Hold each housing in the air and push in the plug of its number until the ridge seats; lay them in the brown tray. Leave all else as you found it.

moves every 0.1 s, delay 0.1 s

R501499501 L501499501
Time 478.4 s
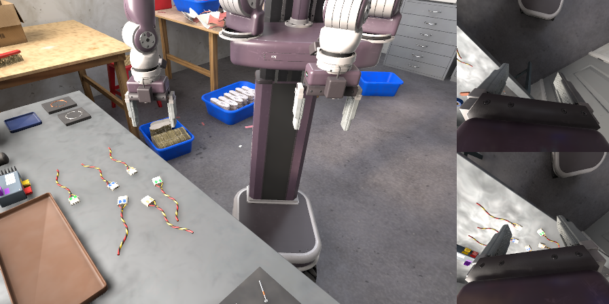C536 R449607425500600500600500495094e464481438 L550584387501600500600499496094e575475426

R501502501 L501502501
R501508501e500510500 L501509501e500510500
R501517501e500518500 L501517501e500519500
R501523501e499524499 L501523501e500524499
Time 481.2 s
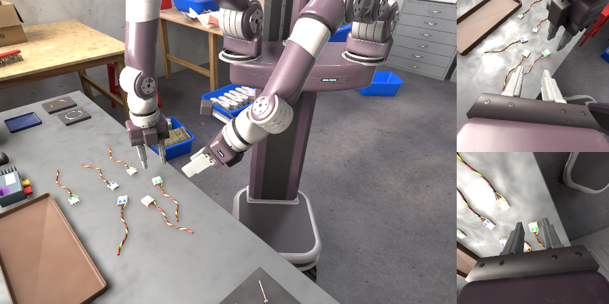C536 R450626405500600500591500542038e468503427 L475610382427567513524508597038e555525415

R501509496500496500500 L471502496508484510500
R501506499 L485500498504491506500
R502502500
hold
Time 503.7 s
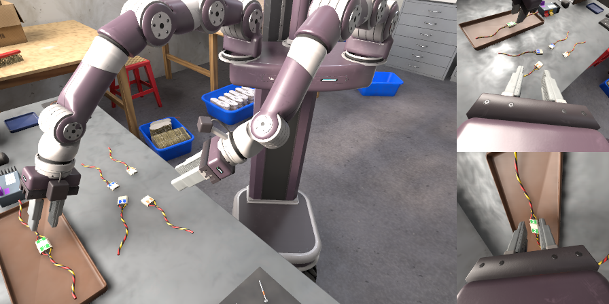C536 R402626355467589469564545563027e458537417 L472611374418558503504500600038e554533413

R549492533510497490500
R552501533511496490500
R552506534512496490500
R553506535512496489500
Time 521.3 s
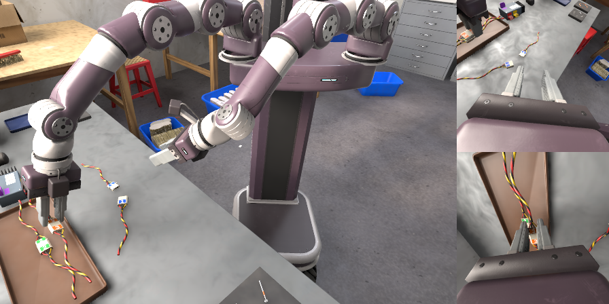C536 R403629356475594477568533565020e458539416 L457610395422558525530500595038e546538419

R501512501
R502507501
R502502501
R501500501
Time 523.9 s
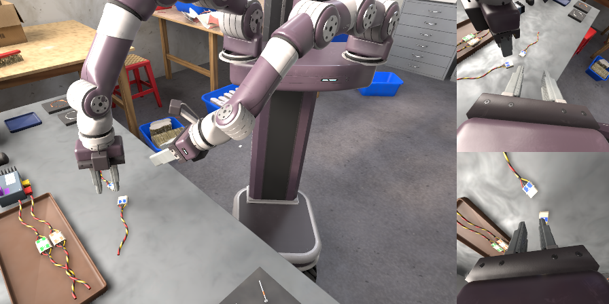C536 R429626381494600497596506529027e464518421 L457610395422557525530500595038e546539419

R509510509502505496500
hold
hold
hold
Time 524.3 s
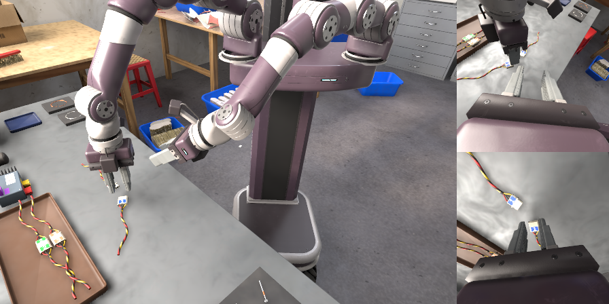C536 R433630385500600500598500520027e463519421 L457610395422557525530500595038e546539419

R501507501500500500511
R501515501
R501516501
R501511500
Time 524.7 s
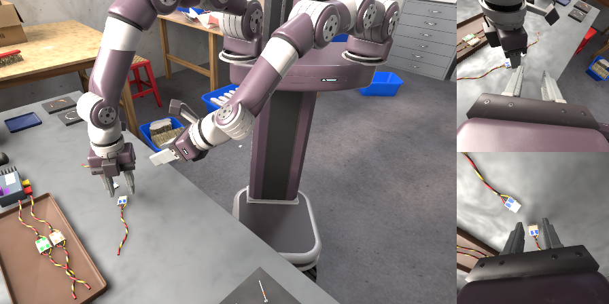C536 R433634385500600500598500520038e463522420 L457610395422557525530500595038e546539419

R501507501
R501504501
hold
R501500501
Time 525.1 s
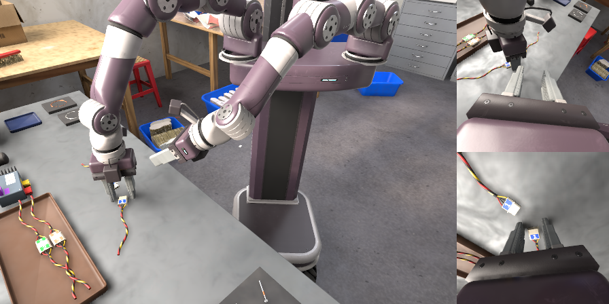C536 R433638385500600500598500520038e462525420 L457610395422557525530500595038e546539419

hold
hold
R501499501500500500462
hold
hold
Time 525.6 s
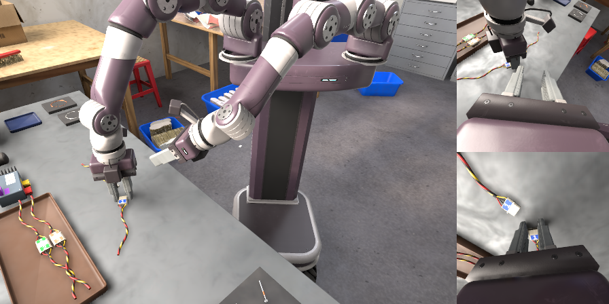C536 R433638385500600500598500520023e462525419 L457610395422557525530500595038e546539419

R501498501
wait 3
R502485502500498500500
R504472503500495500500
R508472506500489500500
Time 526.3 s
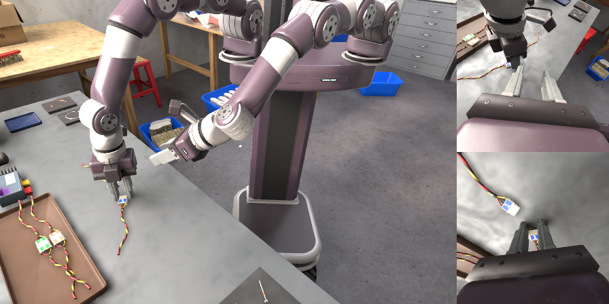C536 R433636385500600500598500521023e462524420 L457610395422557525530500595038e546539419

R511480509500483500500
R510486509500479500500
R509490508501478500500
R510491508501477500500
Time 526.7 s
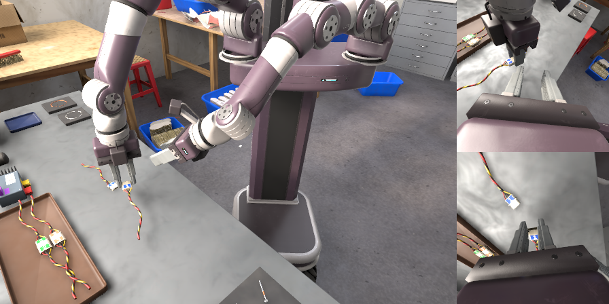C536 R436627388500600500590501543023e465514423 L457610395422557525530500595038e546539419

R512491509500477500500
R513490510500477500500
R513490510500478500500
R513491511501478500500
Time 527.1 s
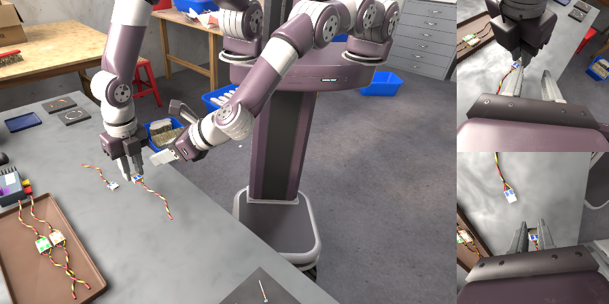C536 R441623391499600500571500570023e468509424 L457610395422557525530500595038e546539419

R512491510500478500500
R511491509500479500500
R511492509500481499500
R509494507501485500500
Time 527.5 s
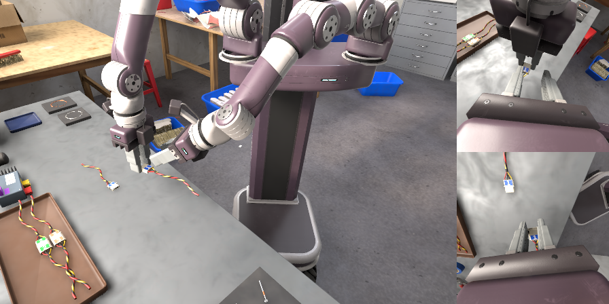C536 R445620395499600500545500589023e471504427 L457610395422557525530500595038e546539419

R506495505500490500500
R503497503500495500500
hold
R501499501
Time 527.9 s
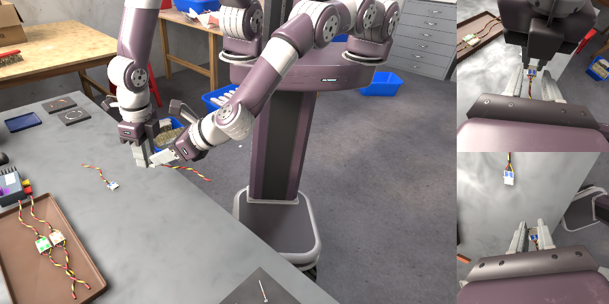C536 R448618397500600500530500595023e472502428 L457610395422557525530500595038e546539419

hold
L501500501
L499507502
L496515504
L495517504
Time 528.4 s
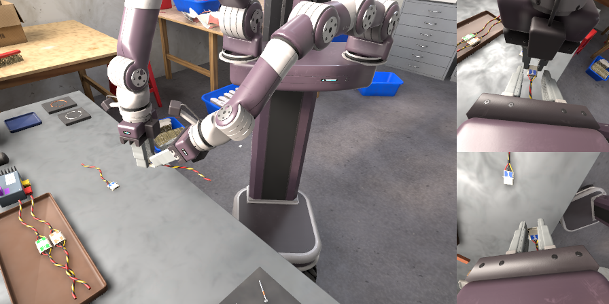C536 R448618397500600500530500595023e472502428 L457612395422557525530500595038e546540419

L496514503
L497510503
L499506503
L500502502500500500500
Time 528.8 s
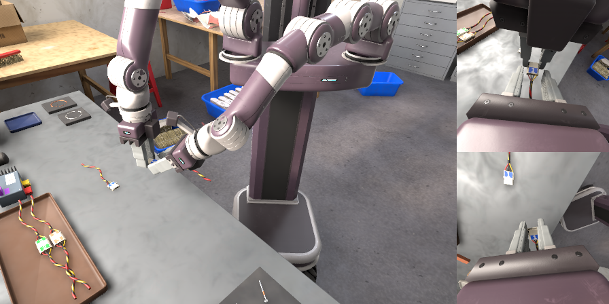C536 R448618397500600500530500595023e472502428 L455618396422558525530500595038e544548420

hold
hold
hold
hold
L501499501500500500462
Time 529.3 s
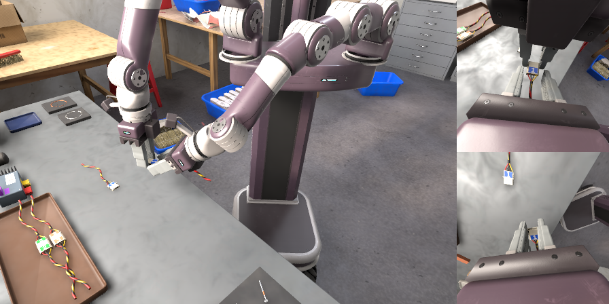C536 R448618397500600500530500595023e472502428 L454619396422558525530500595038e544549420

hold
hold
hold
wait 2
R501499500500500500515
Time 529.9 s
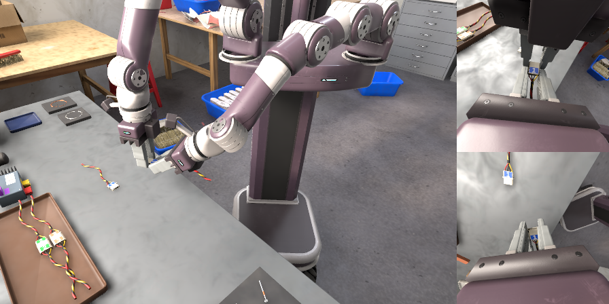C536 R448618397500600501530499595023e472502428 L454619396422558525530500595022e544549420

hold
hold
Re496497498
hold
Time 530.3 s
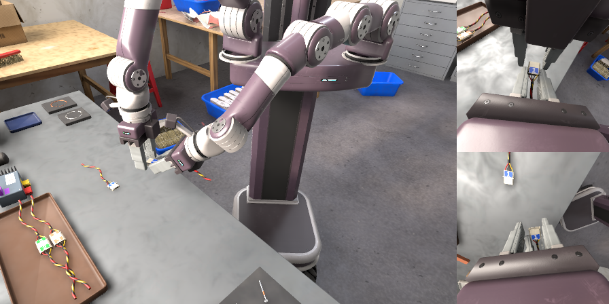C536 R448618397500600501530499595038e472502428 L454619396422558525530500595022e544549420

hold
hold
R485500505499502500500
R469502507499505500500
R461507505500510500500
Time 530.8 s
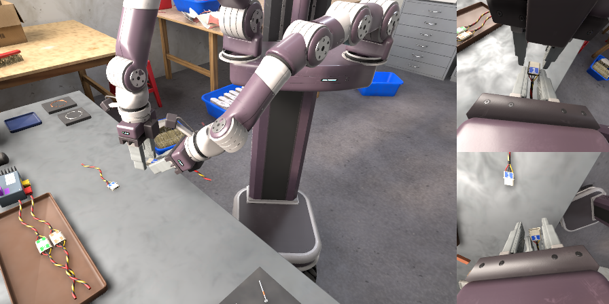C536 R446618397500600500531500595038e471502428 L454619396422558525530500595022e544549420

R460511501500515500500
R461514498500518501500
R464514496500518501500
R473517497500513501500
